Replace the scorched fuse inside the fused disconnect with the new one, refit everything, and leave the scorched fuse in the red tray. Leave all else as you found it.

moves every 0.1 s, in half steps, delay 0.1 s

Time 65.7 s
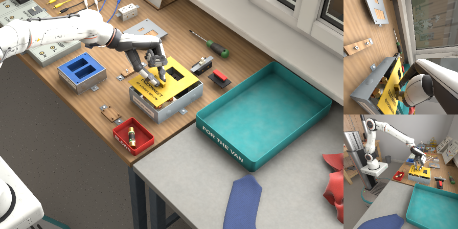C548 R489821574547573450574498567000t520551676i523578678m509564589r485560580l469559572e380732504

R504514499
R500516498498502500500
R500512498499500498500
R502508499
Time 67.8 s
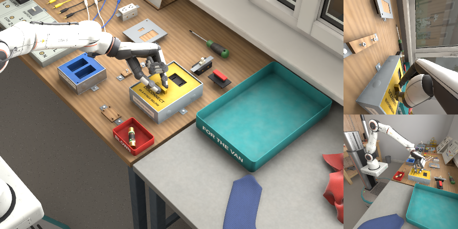C548 R491829573551568447576493565003t519549677i523581678m509564589r485560580l469559572e383734509

Rt502492500i499509500m500498509r500497509l501497507
Rt503493500i499505500m500495508r500499506l501498505
Rm499498508r500499504l501498507
Rt503497500m499500507r500500503l501499506
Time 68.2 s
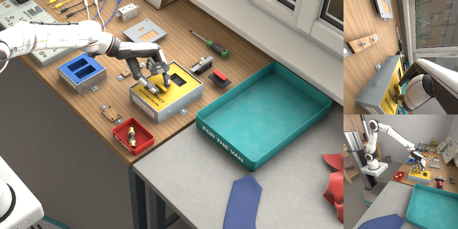C548 R491829573551568447576493565013t520541676i522590678m509561599r486558587l469557578e383734509

Rt503498501
Rt504499501r500500503
Rt504500501i501500500m500500502r500500503
R499498498t503500501i501498500m499500501r500500503l501500501
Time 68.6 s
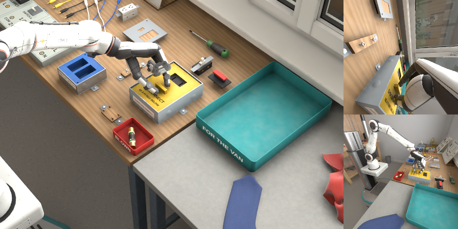C548 R491829573551568447576493565015t520540676i522590678m509562604r486557591l470556584e383734509

R499484498t502501500i501500500
R502468499t502510498i502490498m499500499r500500499l500500499
R519458507t502524493i504477492m500500496r500500496l500500496
R542462514502502500500t503535487i506467486m500500495r500500496l501500496
